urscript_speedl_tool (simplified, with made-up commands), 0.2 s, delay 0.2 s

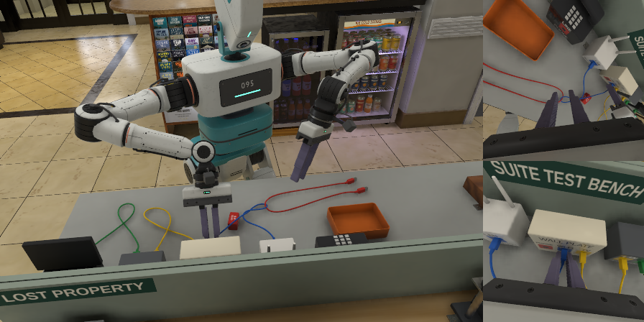R -112 717 601, 5 83 -55, -100 0 -9, 14. L 137 611 764, -31 93 -19, -57 -34 -75, 28. Base. Camera 762, -3 59 81, 100 5 0

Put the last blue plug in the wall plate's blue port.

right: speedl(in_tool([-0.041, 0.001, -0.029, -0.01, -0.02, 0.00]), a=5)
right: rq_move(255)
left: speedl(in_tool([0.000, 0.000, 0.000, 0.00, 0.00, 0.00]), a=5)
left: rq_move(201)
set_base([0.003, -0.001, 0.00])
